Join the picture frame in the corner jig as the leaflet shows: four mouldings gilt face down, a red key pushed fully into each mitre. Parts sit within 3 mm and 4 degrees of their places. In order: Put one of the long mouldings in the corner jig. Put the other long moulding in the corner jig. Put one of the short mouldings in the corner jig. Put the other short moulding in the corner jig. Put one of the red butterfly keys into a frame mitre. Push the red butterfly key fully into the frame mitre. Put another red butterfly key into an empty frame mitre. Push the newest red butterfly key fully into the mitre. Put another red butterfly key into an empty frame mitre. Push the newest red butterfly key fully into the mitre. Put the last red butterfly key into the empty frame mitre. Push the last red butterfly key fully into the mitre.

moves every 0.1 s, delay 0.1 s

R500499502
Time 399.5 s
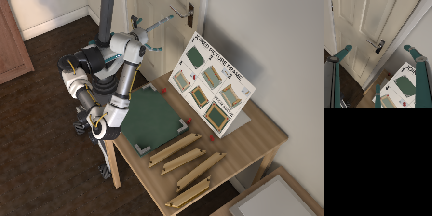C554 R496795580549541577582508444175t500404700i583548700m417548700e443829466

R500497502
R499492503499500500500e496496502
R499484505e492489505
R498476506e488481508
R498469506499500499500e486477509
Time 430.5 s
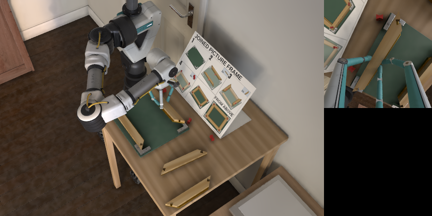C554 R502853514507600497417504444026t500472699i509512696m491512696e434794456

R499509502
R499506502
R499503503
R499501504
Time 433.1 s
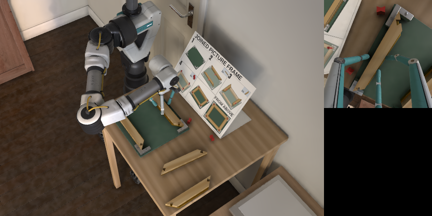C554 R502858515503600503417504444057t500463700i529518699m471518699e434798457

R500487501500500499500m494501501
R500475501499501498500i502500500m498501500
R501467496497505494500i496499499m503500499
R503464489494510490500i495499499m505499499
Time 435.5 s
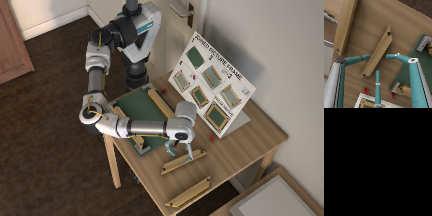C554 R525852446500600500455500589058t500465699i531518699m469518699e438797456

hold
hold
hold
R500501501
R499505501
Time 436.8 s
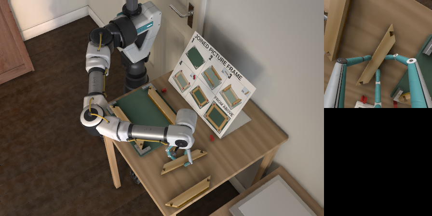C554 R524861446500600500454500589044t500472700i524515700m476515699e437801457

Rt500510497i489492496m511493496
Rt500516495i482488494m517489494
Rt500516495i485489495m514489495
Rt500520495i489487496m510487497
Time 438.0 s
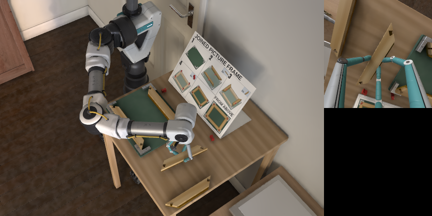C554 R523850448500600500453500588030t500471699i513512697m487512697e435795456

R462487549500495498500e457488503
R456494557500494498500
R456499557500494498500
R460501552500494499500i494489497m506489497
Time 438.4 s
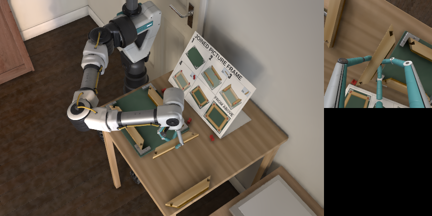C554 R512845461503600500449502586027t500472699i510512696m490512696e424792457

R469506542500496499500
R480513529501497500500
R489516517
R495515508
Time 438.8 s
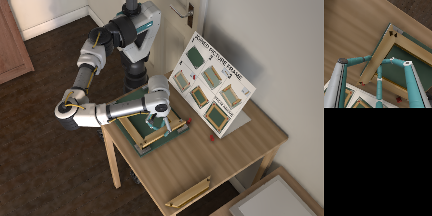C554 R501848476504600499444503583027t500472699i510512696m490512696e413794459

R498510504t500519495i494488497
hold
Ri493489496m507489496
hold
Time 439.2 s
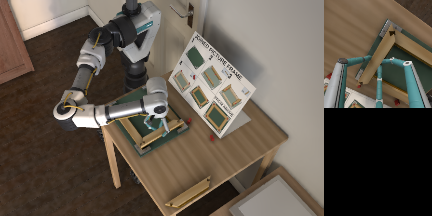C554 R500852477504600500444502583027t500472699i510512697m490512696e412796459

hold
R501500501
R502502502499500500500
R502505502498500500500
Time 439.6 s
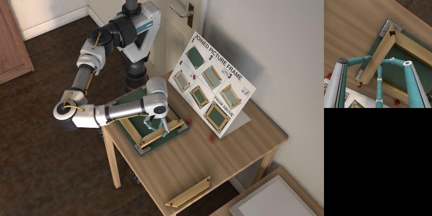C554 R500852477504600500444502583027t500472699i509512696m490512696e412796459

R502507502
R501507502
R501505503
R499503504
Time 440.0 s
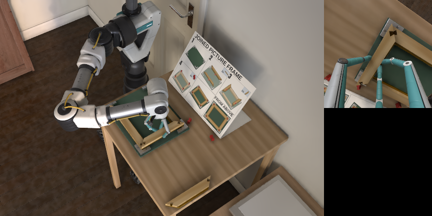C554 R500855477504600499444503583027t500472699i509512696m490512696e412797459

R498501505
R498500505
hold
R499501504
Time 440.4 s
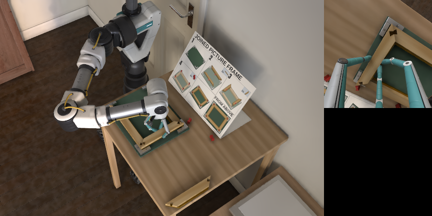C554 R500855478504600498444504583026t500471699i509512696m491512696e412797459

R499503503i495490497m505490497
R499505503
R499507503
R500508502
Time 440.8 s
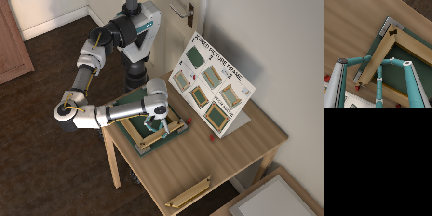C554 R500856478504600498444504583026t500471699i509512696m491512696e412798459

R500508502
R501506501
R501504501
hold
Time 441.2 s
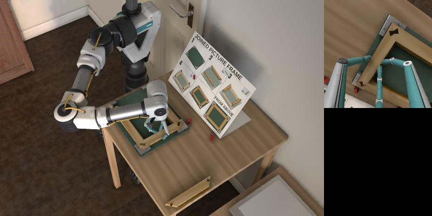C554 R500859478504600499444504583026t500472699i509512696m491512696e412798459

Ri496488497m505489497
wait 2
R500500501
R500497501
R500492501
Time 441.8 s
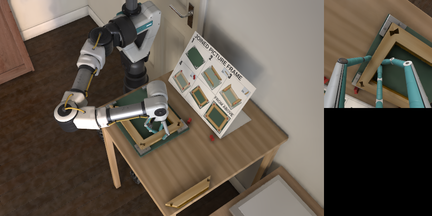C554 R500859478504600498444504583026t500472699i509512696m491512696e412799460

R500487501
R501482501
R501481502i494489497m506490497
R501484502
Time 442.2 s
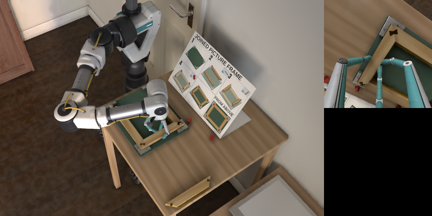C554 R500855477504600499444503583026t500472699i509512696m491512696e412797459

R500488502
hold
R500496501
hold
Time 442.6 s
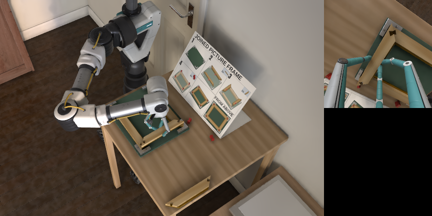C554 R500852478504600499444503583026t500472699i509512696m491512696e413796459

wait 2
R501500501
R501502500499501500500
R502505500
R502507500
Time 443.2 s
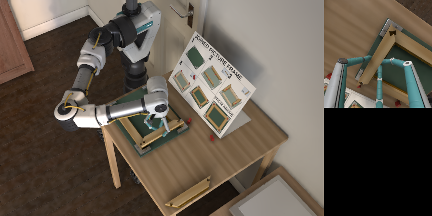C554 R500853477504600498444504583026t500472699i509512696m491512696e413796459

R501507501
R500505501
R498503503
R498501505
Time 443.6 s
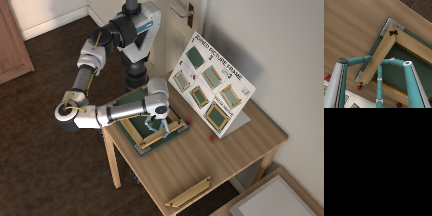C554 R501855477504600498445504583026t500472699i509512696m491512696e413797459

R498499505
R499499504
R499500503
R499503503
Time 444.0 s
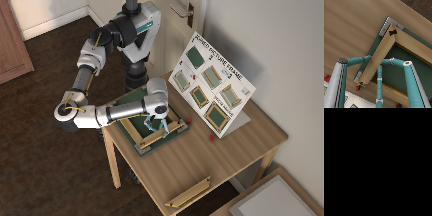C554 R500855478504600498445504583026t500472699i509512696m491512696e412797459

R499505503e495499501
R499507503
R500508502
R500508501
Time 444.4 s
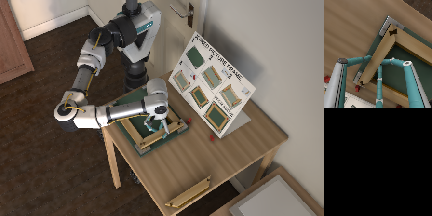C554 R500857478504600498445504583025t500472699i508512696m492512696e412797459

R501507501
R501504500
R501502500
hold
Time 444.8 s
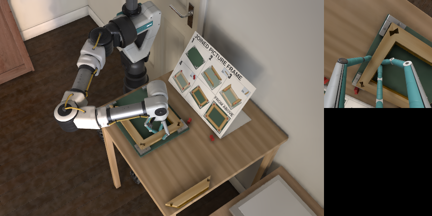C554 R500859478504600498445504583026t500472699i508512696m492513696e412798459

hold
Rt500509498i497494499m502494499
R501500501t500499500i500499500m500499500
Rt500499500i501500500m499500500
Rt500498500i502500500m498500500
R501499500t500498500i503501500m497501500
Rt500498500i504501501m497501500
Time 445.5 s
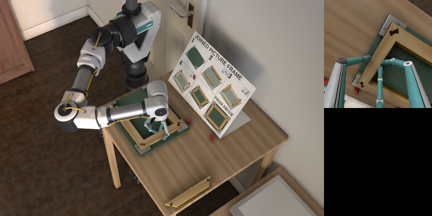C554 R500859478504600498445504583030t500469699i509514695m491514696e412798459

Rt500492500i517506502m484505502
R500499501t500494500i523506503m478505503
Rt500497500i526506504m480504503
Rt500502500i522504503m485502502
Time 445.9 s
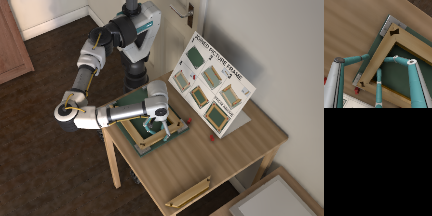C554 R500859477504600498445504583055t500463699i526518697m472518698e412798459

R500499501i518503503m490501502
R500496501t500501500i515503503
R500487501
R500475500i505502502m505499500
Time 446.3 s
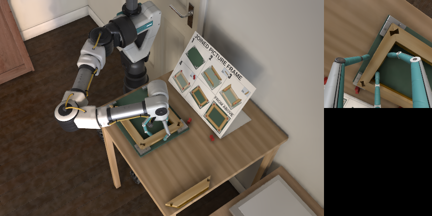C554 R500858477504600498445504583070t500465699i543520700m462519700e412797459

R503465495499500499500i494499500m507499499
R507463487498500498500i488498499
R513469473497500498500i489497499
R519479458496500498500
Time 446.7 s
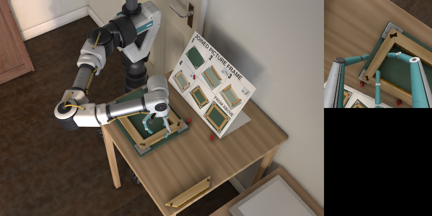C554 R502848474505600497445506583062t500465699i535519700m469518699e413794459

R524489445495501498500
R528495438495501498500
R530498435496500498500
R530498433497500499500e524496496
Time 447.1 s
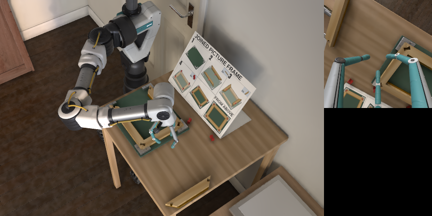C554 R511844454507599492445510583059t500465699i531518700m469518699e420792457

R530498433e530494496
R531498432499500501500
R531499432501500502500
R531499432502500503500
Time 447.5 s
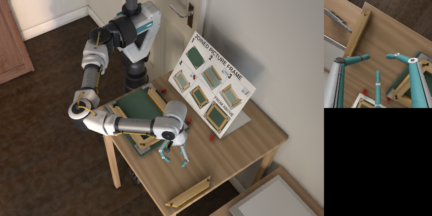C554 R521844431507600493445510583059t500465699i531518700m469518699e432790456

R529502437503500504500
R526507444504500504500
R520513459504500504500
R513520473503501503500
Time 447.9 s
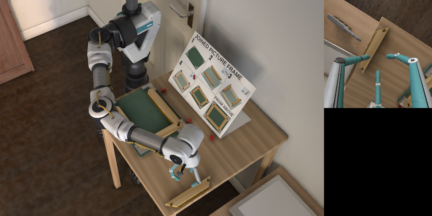C554 R530846412502600498445502583059t500465699i531518700m469518699e452788458

R506521486
R502517495500500501500
R500510499
hold
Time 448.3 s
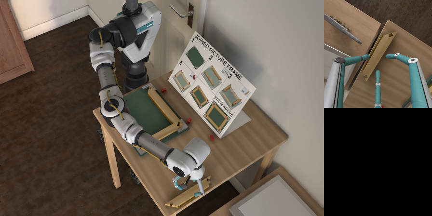C554 R531853408500600500445500583059t500465699i531518700m469518699e458789459

hold
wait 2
R500501502
R500505502
R500512502
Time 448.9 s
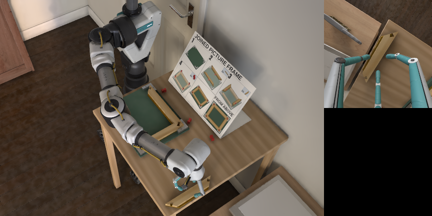C554 R532853408500600500445500583059t500465699i531518700m469518699e458790459

R500518502
R500518502
R500514502t500502500i497499499m502499500
R500508502t500508500i492496499m507496500
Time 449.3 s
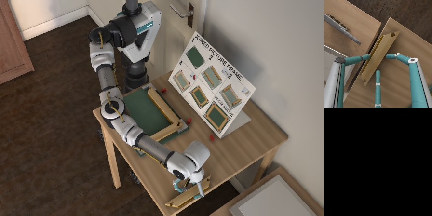C554 R532859408500600500445500583059t500465699i531518700m469518699e457793459

R500504502t500511500i489494499m510494500
Rt500510500i491495500m510494500
Rt500502499i497498499m503498499
Rt500509497i492493497m508493497
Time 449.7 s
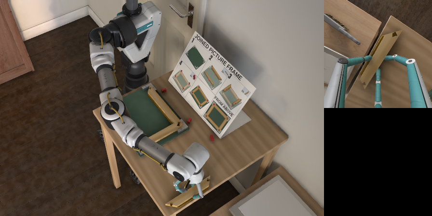C554 R532861408500600500445500583041t500472700i522514699m478515700e457793459

Rt500515495i485488494m514489494
Rm514489495
Rt500519495i487486495m512487495
R500497502i493486497m507487497
